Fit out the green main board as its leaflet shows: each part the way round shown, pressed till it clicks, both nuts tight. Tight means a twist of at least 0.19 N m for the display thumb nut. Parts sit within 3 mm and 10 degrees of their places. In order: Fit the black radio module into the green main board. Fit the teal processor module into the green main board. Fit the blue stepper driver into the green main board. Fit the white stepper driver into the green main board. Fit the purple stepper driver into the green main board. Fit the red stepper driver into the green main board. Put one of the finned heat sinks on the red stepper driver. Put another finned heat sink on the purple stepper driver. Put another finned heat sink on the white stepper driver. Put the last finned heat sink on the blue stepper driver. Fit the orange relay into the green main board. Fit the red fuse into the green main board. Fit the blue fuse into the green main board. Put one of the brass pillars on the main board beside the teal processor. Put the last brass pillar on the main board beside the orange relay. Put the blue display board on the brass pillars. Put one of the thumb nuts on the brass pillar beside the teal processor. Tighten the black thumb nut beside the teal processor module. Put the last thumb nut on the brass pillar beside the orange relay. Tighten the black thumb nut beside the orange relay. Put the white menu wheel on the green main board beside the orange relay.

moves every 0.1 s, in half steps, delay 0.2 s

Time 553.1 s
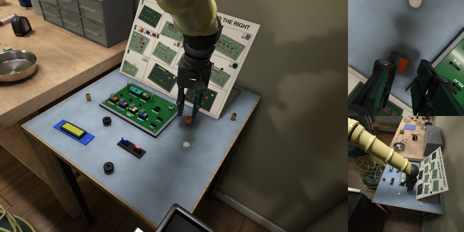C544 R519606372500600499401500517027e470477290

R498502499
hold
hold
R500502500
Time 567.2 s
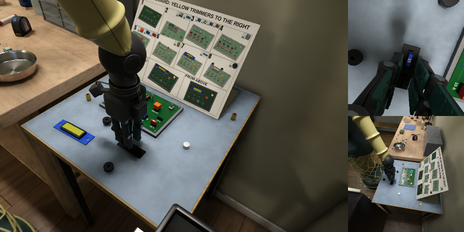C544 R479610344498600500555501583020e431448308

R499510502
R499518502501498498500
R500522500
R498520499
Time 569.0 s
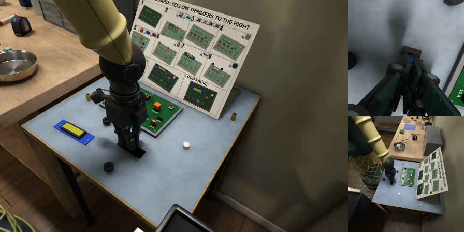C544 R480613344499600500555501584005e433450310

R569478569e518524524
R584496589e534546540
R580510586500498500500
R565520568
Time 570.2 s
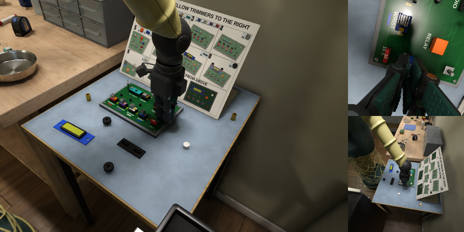C544 R502610368499600500554501584004e440462319

R500506500
R500510500
R500512500
R499516502
R499516502
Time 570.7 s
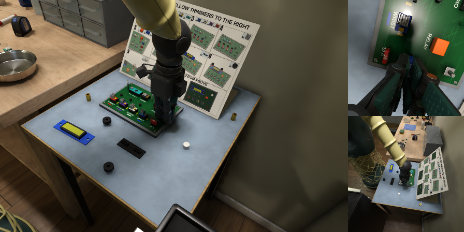C544 R502611368498600500554501584004e441462320

R500514500
hold
hold
R500504500
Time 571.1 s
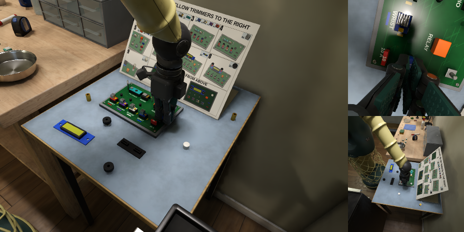C544 R502612368498600500554501584004e442463320

R500498500
hold
R500496500500500500500
hold
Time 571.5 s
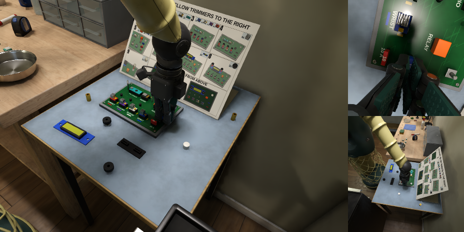C544 R502612368498600500554501584004e441463320

hold
R500498500500500500514
R500498500500500500505
hold
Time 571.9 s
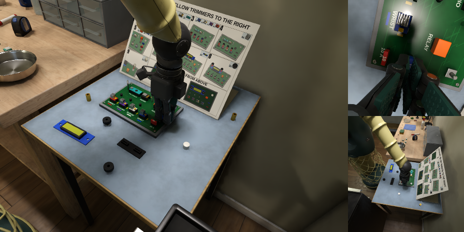C544 R502612368498600500554501584005e441463320

R498498499
R498488499
R497472501
R488464505500492500500
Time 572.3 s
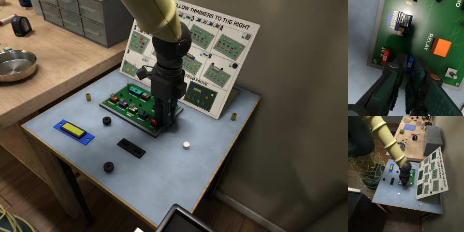C544 R502612367498600500554501584011e441463320

R472472510500480500500
R444484520500460500500
R411494531500438500500
R390498539500422500515e478478491
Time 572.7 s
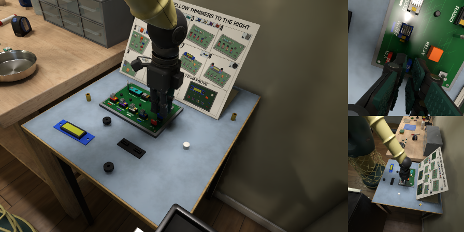C544 R499606369498600500548501588011e438459318

R383498541500416500500e480480492
R381500541500414500500e480484496
R380500542500414500500
R380500542499416502500
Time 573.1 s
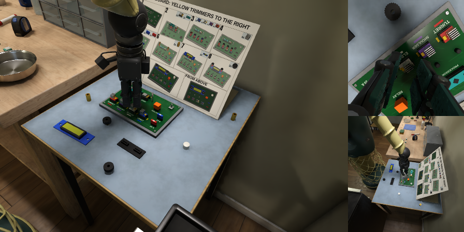C544 R475605377500600499488501599026e433454317

R381500541499416502500
R395504536499424502500
R415508530499440502500
R446516519501460503500
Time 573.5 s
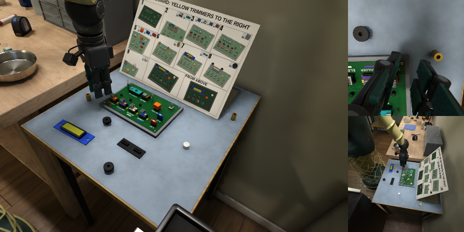C544 R449605386500600499432501573026e427451318

R476524509501482503500
R493520502
R498510499500500500500
hold
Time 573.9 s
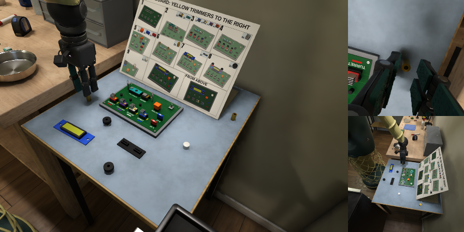C544 R439609390500600499416501554026e426453322

hold
R502500501
hold
hold
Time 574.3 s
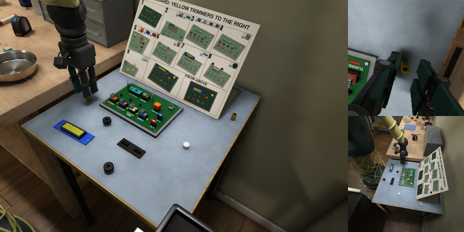C544 R439610390500600499416501554026e426454323

R500500500
R502500501
hold
hold
hold
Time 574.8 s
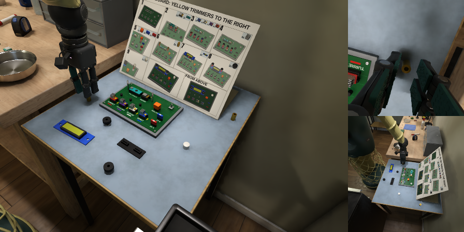C544 R440610390500600499416501554026e427454323

R498502499
R498508499
R498516499
R500520500
R500516500
R500510500e510508503
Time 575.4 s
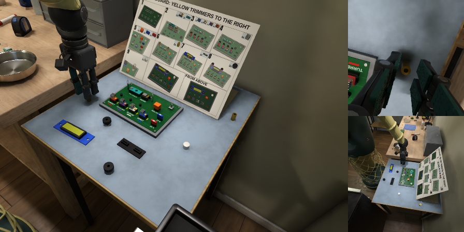C544 R439612390500600499416501554026e427455324

hold
hold
hold
R500500500500500500474
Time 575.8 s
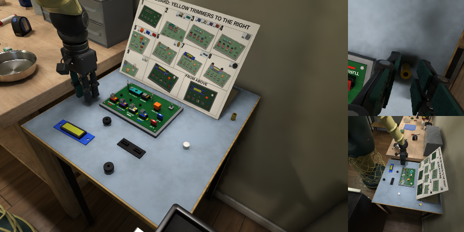C544 R440614390500600499416501554026e428456325

R500500500
hold
hold
hold
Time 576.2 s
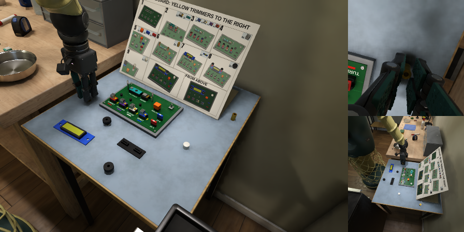C544 R440614390500600499416501554008e428456325

hold
hold
hold
R498498499
hold
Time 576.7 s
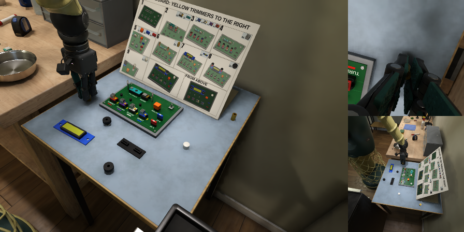C544 R440614390500600499416501554007e428456325

hold
hold
R502478501
R511454505
R538432518
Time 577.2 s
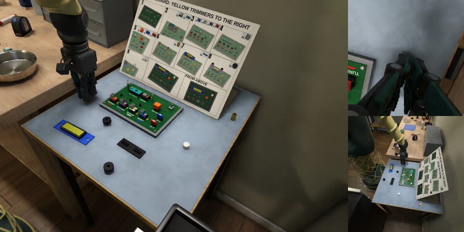C544 R439614390500600499416501554007e428456325

R568426531
R597450545
R610482551
R597500547
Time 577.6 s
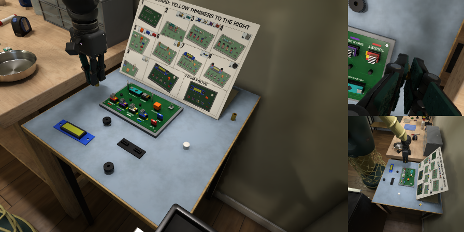C544 R450599395500600499416500554007e430453317

R575504536e539538510
R540506519e523526507
R515510507
R501508503
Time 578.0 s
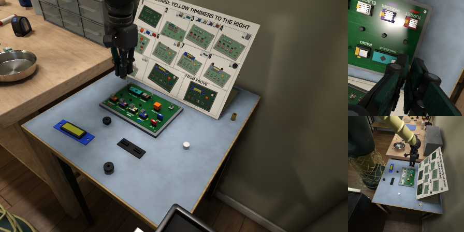C544 R469599403499600499416500554007e441461318

R499502502
hold
hold
hold
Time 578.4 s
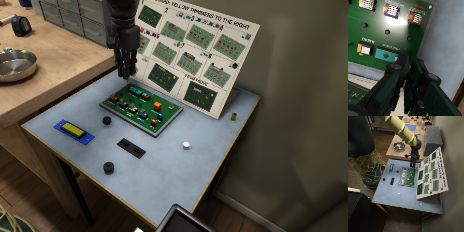C544 R470600404500600499416501554007e442463319

R498502499
R498504499
R500508500
R500512500
R500518500
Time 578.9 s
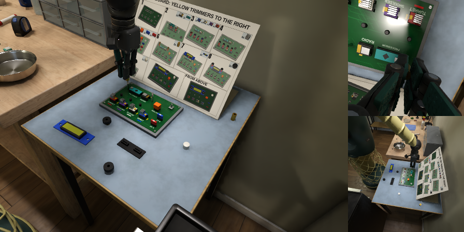C544 R470601404500600499416501554007e442463319

R500522500
R500526500
R500526500
R498524499
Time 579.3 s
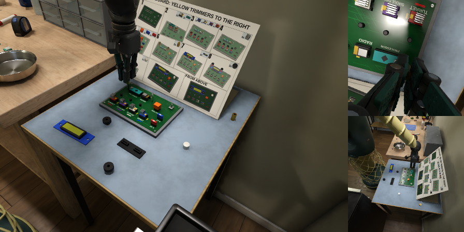C544 R470604404500600499416501554007e443465320

R498518499
R500514500
R500508500
R500504500
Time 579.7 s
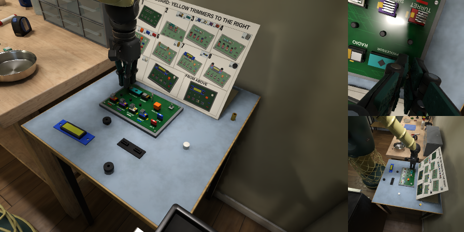C544 R470609404500600499416501554007e443467323

hold
hold
R498502499500500500514
R498502499500500500511
hold
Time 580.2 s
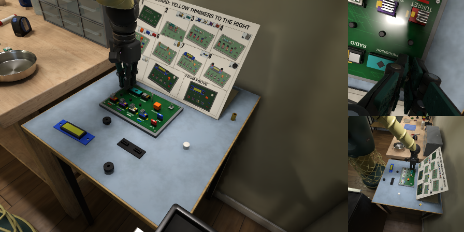C544 R470611404500600499416500554007e444468323

hold
R500488500
R500470500
R509442497500506500500
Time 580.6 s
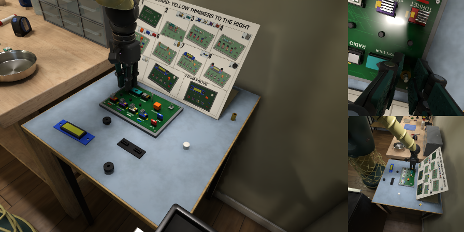C544 R470611403500600499416500554018e444468323

R528410490500516500500
R557410478500530500500e503464451
R588444465501548503500
R612482457501558504500
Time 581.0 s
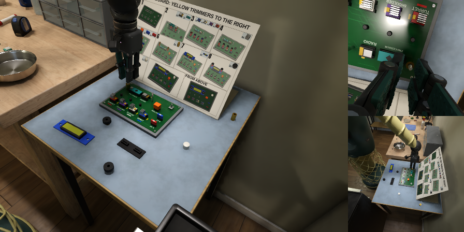C544 R472599403500600499419501559018e441462318

R619498455499562504500
R619500455499564502507
R617498454500564500500
R619500455500564500500
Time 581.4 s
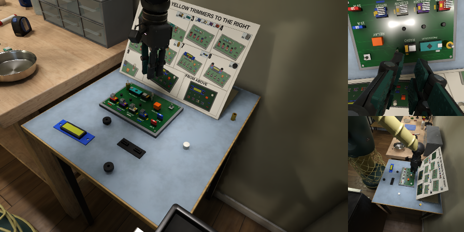C544 R491592395498600500443499582018e447462311

R620500456499564502500e535536494
R619500453497564501500e540542493
R619500453497564501500e539544497
R619500461499562502500
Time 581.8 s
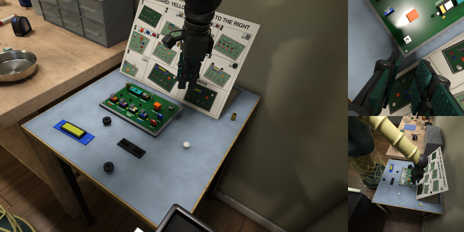C544 R520592384496600501494498600025e454468309

R623502475499560502500
R610502496497550501500
R585504518498532499500
R551514524501516498500
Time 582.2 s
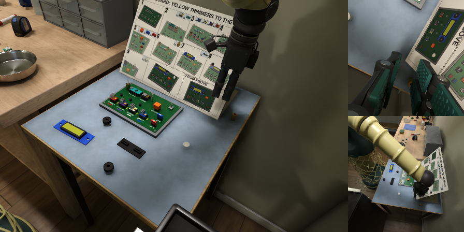C544 R546591375494600503540500592025e463480310

R519534514501506498500
R503558505
R499576504
R497570501
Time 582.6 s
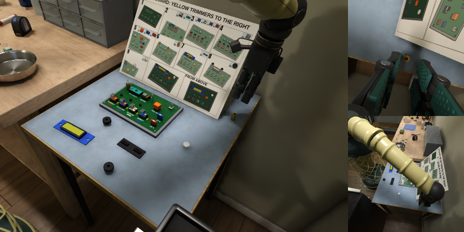C544 R559594378493600503554501584025e469495315

R497546501
R498518499
R497506501
hold
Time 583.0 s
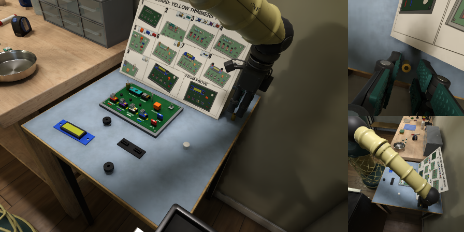C544 R559609378494600503554501584025e471501317

hold
hold
R498500499
R498506499
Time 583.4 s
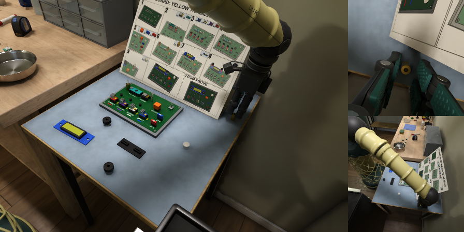C544 R559610378494600503554501584025e471502317

R500514500
R500520500
R500516500
R498508499
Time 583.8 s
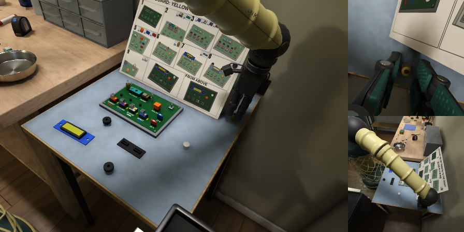C544 R559612378494600503554501584025e471503317

R497502501
hold
R500500500500500500475
R500500500
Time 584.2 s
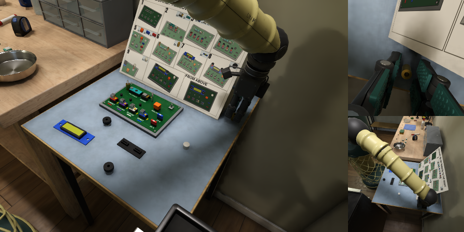C544 R558614378494600503554501584025e472504317

hold
hold
hold
hold
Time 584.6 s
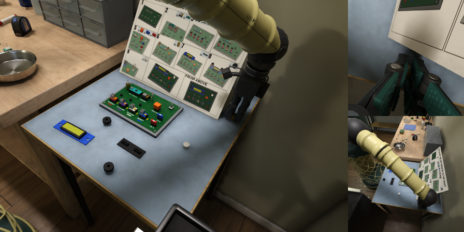C544 R559614378494600503554501584007e472504317

R500480500
R500456500
R498420499
R497396501
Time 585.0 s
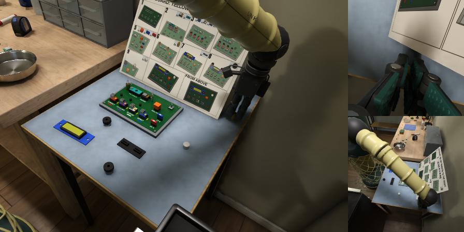C544 R559612378494600503554501584007e471503317

R497408501
R494442500498496499500
R476476503500484500500e489468488
R450492507501466498500e484456485
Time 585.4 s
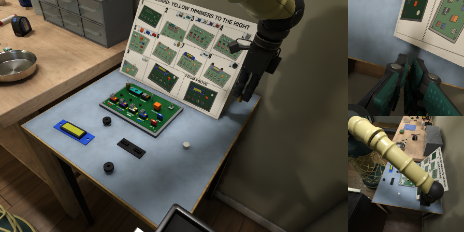C544 R558593379494600503554500584007e468494315

R416496514501444498500
R388496518501428496500
R376496520501418496500
R375496520501416498500
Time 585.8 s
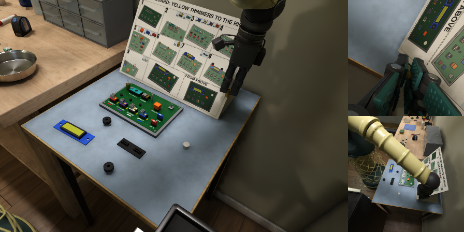C544 R545592381495600502525499597007e464484312

R375500520498416499500
R376500520498416499500e476454476
R376500520501418498500e480460475
R381504518500420500500e483470482
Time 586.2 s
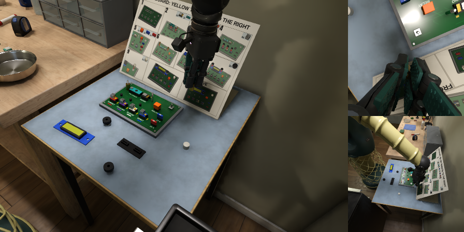C544 R521591385498600500470499596007e455469309

R401524515498434499500e491488495
R427542513498452499500e500504506
R460544507499474502500e505514510
R487530502501490503500e508514507
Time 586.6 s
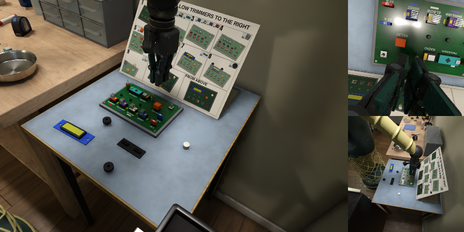C544 R495594389501600499421501561007e451463306

R498512499e506508502
R500504500e502502501
hold
hold
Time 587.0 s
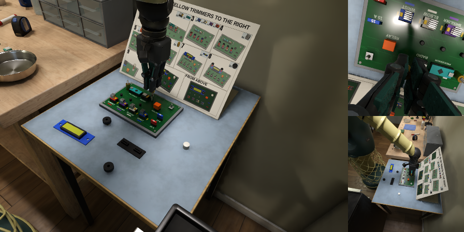C544 R492600390500600499416500554007e452465307

hold
R498502499
R498504499
R500506500
R500512500
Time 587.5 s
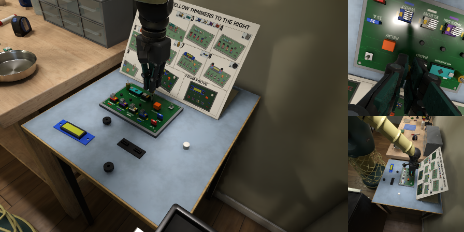C544 R491600390500600499416500554007e452465307

R500518500
R500522500
R500524500
R500526500
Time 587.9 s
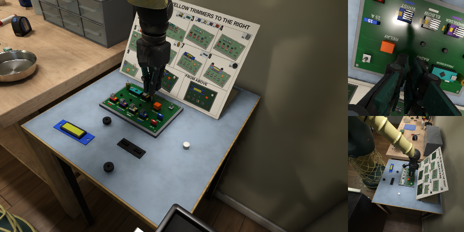C544 R492604390499600499416500554007e452466308

R498524499
R498520499
R500514500
R500508500
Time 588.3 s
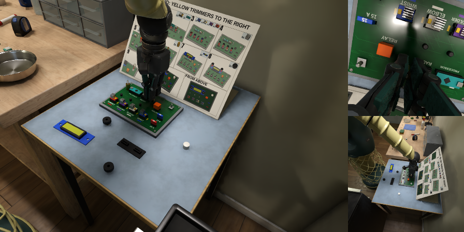C544 R491609390499600499416500554007e454469311

hold
hold
R500502500500500500515
R500502500500500500511
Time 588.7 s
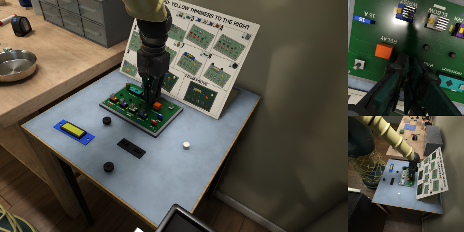C544 R492610390500600499416500554007e454470311

hold
hold
R498486499
R497468501
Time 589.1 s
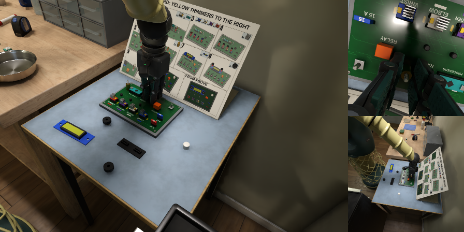C544 R492611390500600499416500554018e454470312

R494458498500496500500e494478479
R490462493500490500500e497478476
R469476478500472500500e498476466
R439488460500444500500e500472452
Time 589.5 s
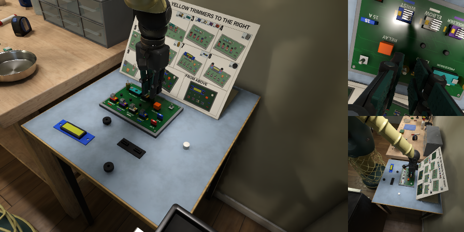C544 R491605389500600500415500553018e453467309

R411496441500422500523e502470440
R399498433500410500500e504470432
R394500430498406499500e507474431
R392500429497404501500e509480431
